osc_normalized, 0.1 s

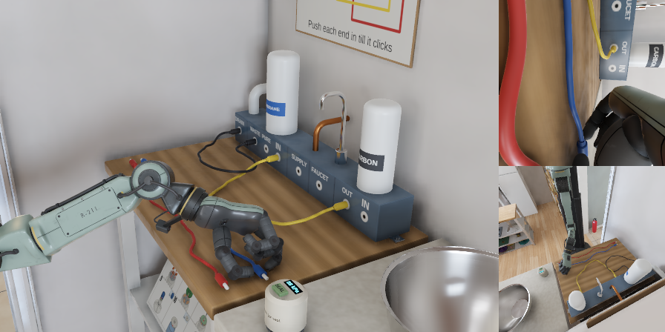R 650 -46 865, 38 -69 -61, 90 44 5, 11, tips 21 35 128, 23 78 131, 8 53 89, -13 48 80. Base. Camera 568 -889 1465, 6 91 -41, 100 -7 0

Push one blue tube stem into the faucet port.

[0.000, 0.000, 0.000, 0.000, 0.000, 0.000, 0.86, -0.005, 0.020, 0.003, -0.001, -0.024, 0.000, 0.000, 0.000, 0.000, 0.000, 0.000, 0.000, 0.000, 0.000, 0.000]
